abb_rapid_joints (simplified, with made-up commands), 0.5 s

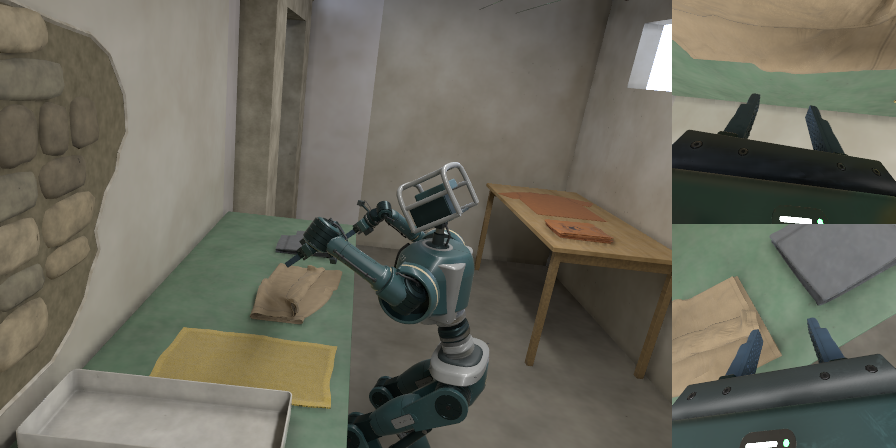R joints 41 64 -15 127 -121 90 -142, 481 -325 162, 71 3 -71, 3 -100 -1, 59. L joints 124 21 -114 109 -110 69 -84, 532 53 158, 71 3 -71, -3 100 0, 60. Torso joints 258. Base. Camera -268 1532 866, 38 -87 -31, -90 -43 10
T_ROB_R: MoveAbsJ [40.9,63.9,-14.9,126.6,-120.9,90.2,-142.1], v10, fine, tool0;
T_ROB_R: g_MoveTo 58.6;
T_ROB_L: MoveAbsJ [123.9,20.9,-114.1,109.0,-110.2,69.2,-84.4], v10, fine, tool0;
T_ROB_L: g_MoveTo 60.1;
Set_torso [258.3];
Set_base [0.0,0.0,0.0];

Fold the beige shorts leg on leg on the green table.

T_ROB_R: MoveAbsJ [41.1,63.8,-15.1,126.6,-121.1,90.4,-142.1], v30, fine, tool0;
T_ROB_L: MoveAbsJ [123.9,21.0,-114.1,109.0,-110.3,69.1,-84.4], v50, fine, tool0;
Set_base [13.1,12.6,-3.1];
